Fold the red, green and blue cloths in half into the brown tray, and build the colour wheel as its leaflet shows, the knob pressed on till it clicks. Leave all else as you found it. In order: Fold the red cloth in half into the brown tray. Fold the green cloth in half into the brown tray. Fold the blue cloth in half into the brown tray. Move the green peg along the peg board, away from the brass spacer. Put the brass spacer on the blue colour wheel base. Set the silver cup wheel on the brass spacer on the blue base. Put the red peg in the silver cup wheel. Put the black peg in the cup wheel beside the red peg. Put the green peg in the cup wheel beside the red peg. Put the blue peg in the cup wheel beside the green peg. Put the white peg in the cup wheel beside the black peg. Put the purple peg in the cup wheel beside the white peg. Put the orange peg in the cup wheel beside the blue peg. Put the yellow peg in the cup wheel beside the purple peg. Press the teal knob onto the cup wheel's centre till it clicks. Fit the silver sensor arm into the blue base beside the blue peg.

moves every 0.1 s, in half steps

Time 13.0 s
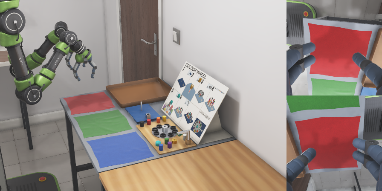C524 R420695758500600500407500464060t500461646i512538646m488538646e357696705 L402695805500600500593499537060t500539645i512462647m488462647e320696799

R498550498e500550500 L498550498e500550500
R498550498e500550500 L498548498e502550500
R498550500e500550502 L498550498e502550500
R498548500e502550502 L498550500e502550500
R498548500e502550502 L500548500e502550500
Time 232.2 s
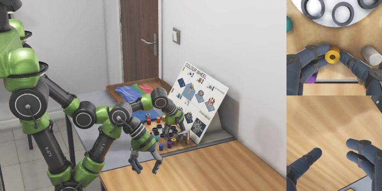C524 R502710557508600503405506532040t500471645i512527646m488528647e429724552 L534739660500600500596500528014t500515645i512484646m488485646e433701653

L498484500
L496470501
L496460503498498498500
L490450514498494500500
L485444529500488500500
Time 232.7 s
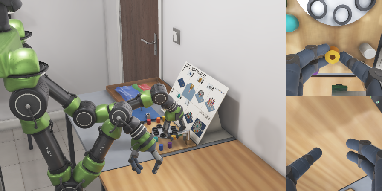C524 R502710557508600503405506532040t500471645i512527646m488528647e429724552 L534734660500600500596500529014t500515645i512484646m488485646e433700654

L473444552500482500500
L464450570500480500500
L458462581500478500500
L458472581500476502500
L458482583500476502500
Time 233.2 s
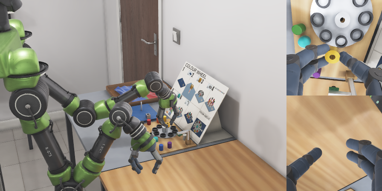C524 R502710557508600503405506532040t500471645i512527646m488528647e429724552 L527723675500600500590500543014t500515645i512484646m488485646e431701659

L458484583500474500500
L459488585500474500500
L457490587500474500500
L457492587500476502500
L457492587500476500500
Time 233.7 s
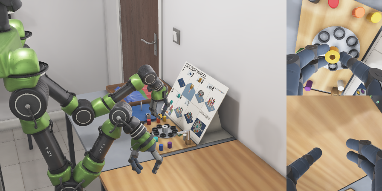C524 R502710557508600503405506532040t500471645i512527646m488528647e429724552 L518721693500600499580500560014t500515645i512484646m488485646e428704666

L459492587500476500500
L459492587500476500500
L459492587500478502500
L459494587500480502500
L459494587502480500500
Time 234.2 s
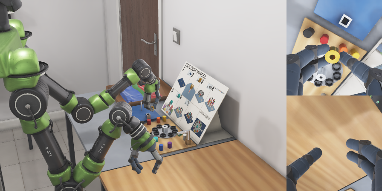C524 R502710557508600503405506532040t500471645i512527646m488528647e429724552 L509720712500600499569501573014t500515645i512484646m488485646e425704673

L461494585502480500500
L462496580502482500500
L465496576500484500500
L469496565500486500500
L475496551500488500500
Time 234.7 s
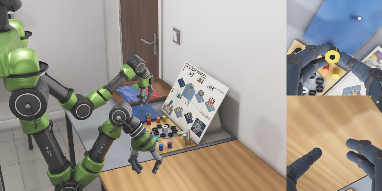C524 R502710557508600503405506532040t500471645i512527646m488528647e429724552 L501719730500600499558500581014t500515645i512484646m488485646e423703681

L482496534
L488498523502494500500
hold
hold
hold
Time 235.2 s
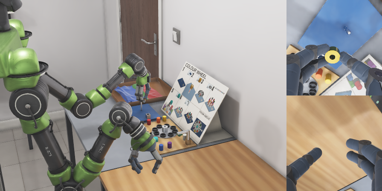C524 R502710557508600503405506532040t500471645i512527646m488528647e429724552 L499719735500600500555500584014t500515645i512484646m488485646e422703683

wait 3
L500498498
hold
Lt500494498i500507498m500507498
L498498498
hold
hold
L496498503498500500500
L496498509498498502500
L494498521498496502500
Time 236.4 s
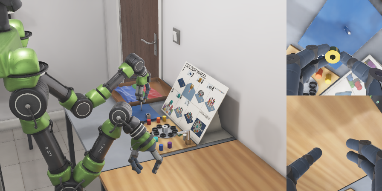C524 R502710557508600503405506532040t500471645i512527646m488528647e429724552 L499719735500600499554501584013t500516645i512485646m488485647e422703683

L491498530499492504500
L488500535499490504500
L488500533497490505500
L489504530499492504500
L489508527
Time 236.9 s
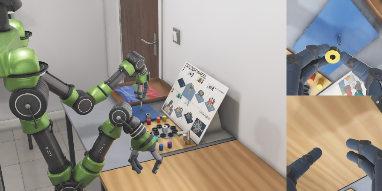C524 R502710557508600503405506532040t500471645i512527646m488528647e429724552 L497720742497600497549504587013t500516645i512485646m488485647e423700687

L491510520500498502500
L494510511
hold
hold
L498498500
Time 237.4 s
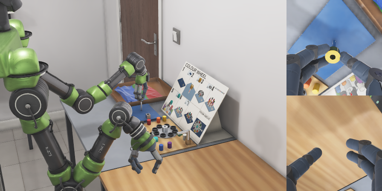C524 R502710557508600503405506532040t500471645i512527646m488528647e429724552 L496722745496600497548504588013t500516645i512485646m488485647e423700688

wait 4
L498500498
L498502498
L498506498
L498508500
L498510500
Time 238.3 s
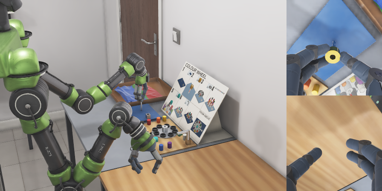C524 R502710557508600503405506532040t500471645i512527646m488528647e429724552 L496723745496600497548504588013t500516645i512485646m488485647e423700688

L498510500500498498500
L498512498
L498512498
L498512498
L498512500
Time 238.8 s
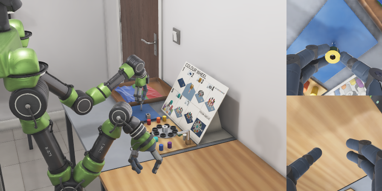C524 R502710557508600503405506532040t500471645i512527646m488528647e429724552 L496726745497600497547504588013t500516645i512485646m488485647e422701687

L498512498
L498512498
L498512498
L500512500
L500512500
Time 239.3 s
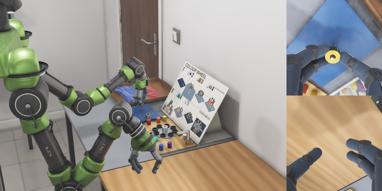C524 R502710557508600503405506532040t500471645i512527646m488528647e429724552 L496729745496600497547504588013t500516645i512485646m488485647e421702687

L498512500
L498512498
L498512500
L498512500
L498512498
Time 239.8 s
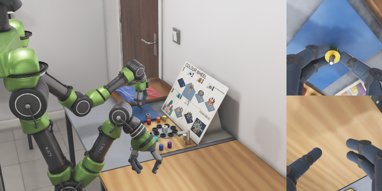C524 R502710557508600503405506532040t500471645i512527646m488528647e429724552 L496732745497600497547504588013t500515645i512484646m488485647e420702686

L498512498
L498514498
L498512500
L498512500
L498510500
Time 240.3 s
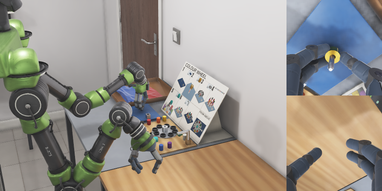C524 R502710557508600503405506532040t500471645i512527646m488528647e429724552 L496735745497600497547504588013t500515645i512484646m488485647e420703686

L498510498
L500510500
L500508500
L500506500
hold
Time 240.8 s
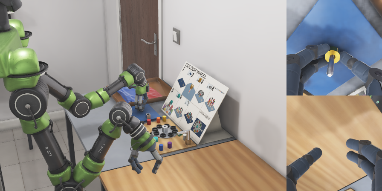C524 R502710557508600503405506532040t500471645i512527646m488528647e429724552 L496737745497600497547504588013t500515645i512484646m488485647e419704686

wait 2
Lt500497500i500503499m500503499
Lt500501500i500501500m500501500
Lt500502500i500499500m500499500
L498502498t500503500i500497500m500497500
Lt500504500i500496500m500496500
Lt500507501i500494500m500493500
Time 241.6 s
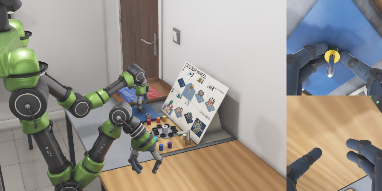C524 R502710557508600503405506532040t500471645i512527646m488528647e429724552 L496737745497600497547504588019t500517645i512481647m488482647e419704686

Lt500509501i500494500
Lt500509501i500497500
Lt500508501
Lt500507501
hold
hold
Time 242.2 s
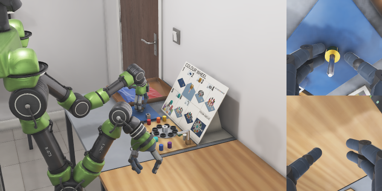C524 R502710557508600503405506532040t500471645i512527646m488528647e429724552 L496737745497600498547504588032t500526645i512477647m488477647e419704686

hold
L498496500
L498490500t500504501i500499500
L498476500t500503501
L500460498t500499500
L507442495502500498500t500497500
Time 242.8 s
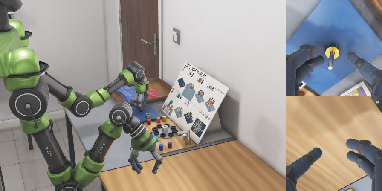C524 R502710557508600503405506532040t500471645i512527646m488528647e429724552 L496734745497600497547504588036t500529646i512476647m488477647e420703686

L518432487503500495500t500496500
L525440473503498495500
L529454460503496495500m500499500
L530472444502494498500
L530484431502492500500
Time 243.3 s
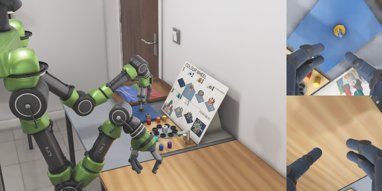C524 R502710557508600503405506532040t500471645i512527646m488528647e429724552 L502723738500600499545501589032t500525646i512476647m488476647e424701684

L532492419500492500500
L534494410500492500500t500501500i500499500
L533496406500494500500
L535496406500494500500
L536498408500492500500
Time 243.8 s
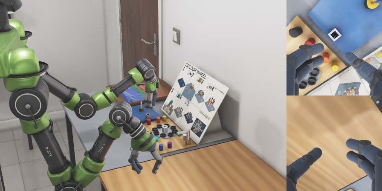C524 R502710557508600503405506532040t500471645i512527646m488528647e429724552 L510722718500600500540500592033t500526646i512475647m488476647e428701676

L536500410500492500500m500499500
L536504412500492500500
L538506411500494500500
L539510413500494500500
L537512416500494500500
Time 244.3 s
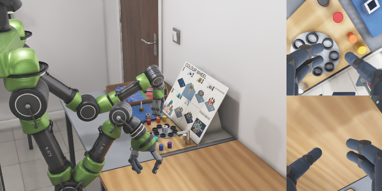C524 R502710557508600503405506532040t500471645i512527646m488528647e429724552 L519723699500600500535500594034t500526646i512475647m488475647e433698667

L533516425498494500500
L527518436
L519522452500496500500
L512526467
L505522481
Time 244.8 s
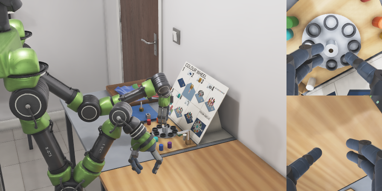C524 R502710557508600503405506532040t500471645i512527646m488528647e429724552 L524728688499600500532500595034t500526646i512475647m488475647e437696661

L502518489
L499510494
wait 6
L498498502
hold
hold
